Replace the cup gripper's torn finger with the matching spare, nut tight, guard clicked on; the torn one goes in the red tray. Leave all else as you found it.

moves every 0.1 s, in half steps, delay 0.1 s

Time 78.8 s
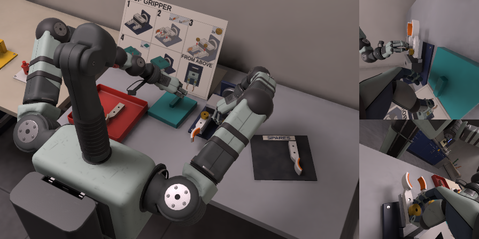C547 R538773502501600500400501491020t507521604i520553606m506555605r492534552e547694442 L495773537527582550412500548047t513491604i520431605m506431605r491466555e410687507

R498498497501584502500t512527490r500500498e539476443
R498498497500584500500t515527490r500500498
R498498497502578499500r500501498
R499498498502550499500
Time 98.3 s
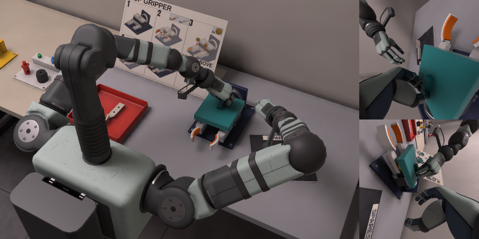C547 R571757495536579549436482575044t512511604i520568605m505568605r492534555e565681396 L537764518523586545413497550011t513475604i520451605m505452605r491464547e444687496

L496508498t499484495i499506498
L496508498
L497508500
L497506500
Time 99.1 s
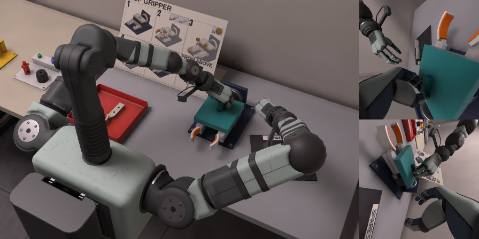C547 R571757495536579549436482575044t512511604i520568605m505568605r492534555e565681396 L537767518524586545413498550011t513475604i520451605m505452605r491464547e445688497

L497516500
L497522500
L497526500
L496528501
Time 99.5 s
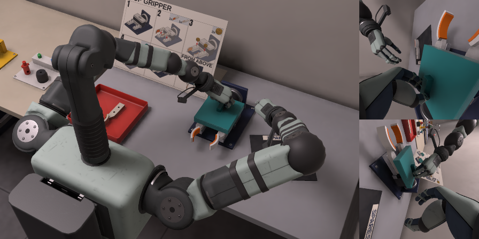C547 R571756494536579550436482575044t512511604i520568605m505568605r492534555e565681396 L537767518525586545413499550011t512475605i520452604m505452604r491464547e445689497

L496528501t502483495m500506498
L496526501
L496516501
L496506501
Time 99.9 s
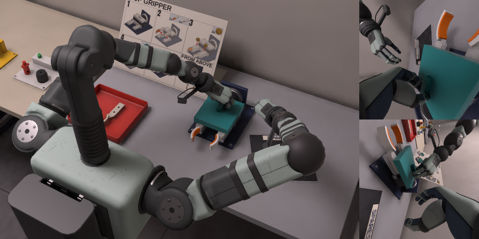C547 R571757494536579550436482575044t512511604i520568605m505568605r492534555e565681396 L537767518525586545413499550011t512476605i519452604m506453604r491464547e445689497

L496496501
L496488501
L497488500
Lt500484495i498507498m499508496
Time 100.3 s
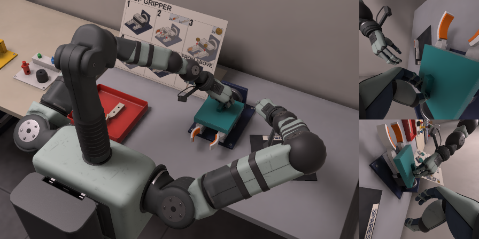C547 R571757495536579549436482575044t512511604i520568605m505568605r492534555e565681396 L537767518523587544414497550011t514475605i520451605m506451605r491464547e445688496

L496490498
hold
L497492500502500499500t499489497i499506498m499506497
L497496500t500496499i500502499m500502499
L497498500t500501500i501500500m501500500
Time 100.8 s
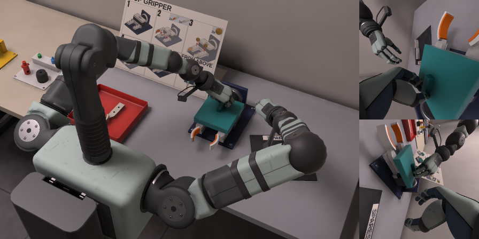C547 R571757495536579549436482575044t512511604i520568605m505568605r492534555e565681396 L537767518523586545414497550012t514475605i520450605m506451605r491464547e445688496

L497500500i500499500m500499500
Lt499501500i500499500
Li500499500m500499500
L496498498t499503500i500497500m500497500
L495486494t499506500i500493500m500492500r500501502
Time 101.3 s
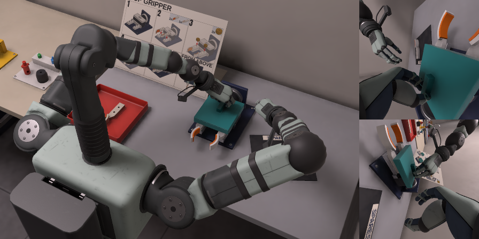C547 R571757495536579549436482575044t512511604i520568605m505568605r492534555e565681396 L537767518524586545413497550016t514477605i520448605m506449606r491464547e445688496

L493470491t499508500i500490500m500489500r500501504
L484458490t499510500i500489500m500488500r500501504
L474452490t500508500i500490500m499490500r500501505
L463446489502498496500r500501504
